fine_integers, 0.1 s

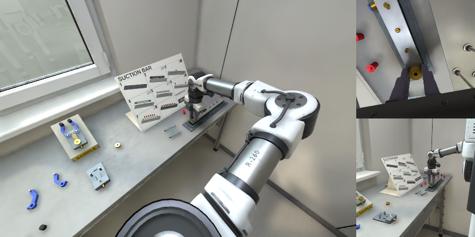R 765 -178 58, 0 0 -100, -90 -43 0, 24. Base. Head -9 46. Camera 250 -13 598, 69 -11 -72, -16 -99 0
76479,-17770,5758,-26553,16733,-62,2352,0,0,0,-1586,7990

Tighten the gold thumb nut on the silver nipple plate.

76307,-17641,5758,-21845,22597,53,36,-4,12,6,-1578,7991
